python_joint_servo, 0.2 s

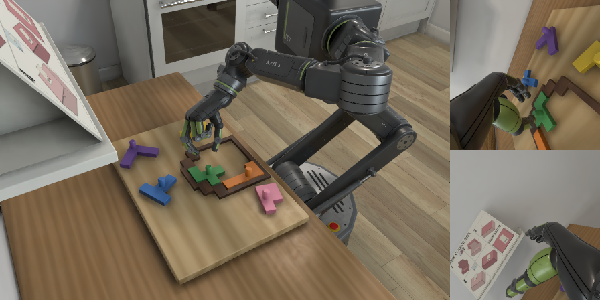R joints 129 25 -95 126 -148 80 14, 460 48 411, 60 80 6, 80 -59 -4, 96, tips 15 -12 123, 21 106 124, 4 106 125, -13 107 122, -28 104 102. L joints 116 55 -116 126 52 -85 64, 473 286 93, 7 45 -89, -100 2 -7, 31, tips 14 -23 124, 24 -70 125, 6 -70 125, -10 -40 66, -22 -39 59. Torso joints 285. Camera 679 983 719, -26 -71 -66, -94 34 1
right.servo_j([2.246, 0.444, -1.658, 2.194, -2.578, 1.390, 0.244])
right.gripper.move(0.096)
right.move_thumb(0.015, -0.012, 0.123)
right.move_index(0.021, 0.106, 0.124)
right.move_middle(0.004, 0.106, 0.125)
right.move_ring(-0.013, 0.107, 0.122)
right.move_little(-0.028, 0.104, 0.102)
left.servo_j([2.025, 0.959, -2.016, 2.192, 0.907, -1.491, 1.110])
left.gripper.move(0.031)
left.move_thumb(0.014, -0.023, 0.124)
left.move_index(0.024, -0.070, 0.125)
left.move_middle(0.006, -0.070, 0.125)
left.move_ring(-0.010, -0.040, 0.066)
left.move_little(-0.022, -0.039, 0.059)
torso.move(0.285)

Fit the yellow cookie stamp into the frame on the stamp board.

right.servo_j([2.246, 0.443, -1.658, 2.192, -2.578, 1.389, 0.244])
left.servo_j([2.010, 0.862, -1.966, 2.213, 0.945, -1.495, 1.106])
left.move_middle(0.006, -0.071, 0.125)
left.move_ring(-0.010, -0.041, 0.066)
